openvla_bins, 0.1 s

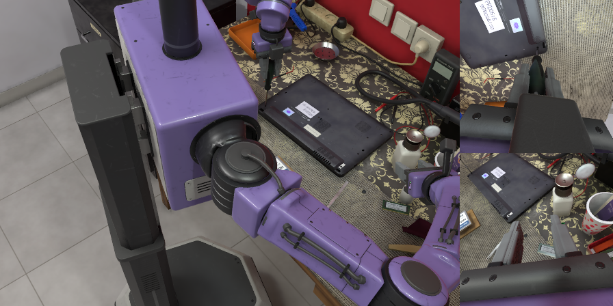R 411 34 1150, -8 -27 96, 99 -8 6, 42. L 109 -223 1382, 1 63 77, -96 23 -18, 23. Base. Camera 1096, -1 -63 -78

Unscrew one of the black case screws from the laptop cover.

128 128 128 128 128 128 114 128 127 129 128 103 98 1 128 128 128
